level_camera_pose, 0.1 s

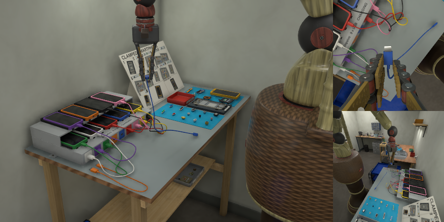R -70 363 1155, 1 100 0, 100 -1 8, 15. Base. Camera 662, 0 40 91, 100 -1 0
R483591539501600500600499508015 B500500500

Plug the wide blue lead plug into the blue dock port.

R476604539500600500592500539000
